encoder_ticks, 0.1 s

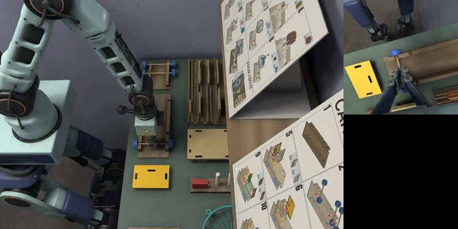R joints -3 29 0 135 1 16 2, 361 19 23, 0 0 -100, 0 100 0, 3. Torso joints 344. Base. Camera 515 -562 1024, -8 57 -82, 100 3 -7
2008,2378,2044,3587,2061,2228,2074,3,344,0,0,2048

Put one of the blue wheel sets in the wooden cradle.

2008,2377,2044,3588,2061,2227,2073,13,344,0,0,2048
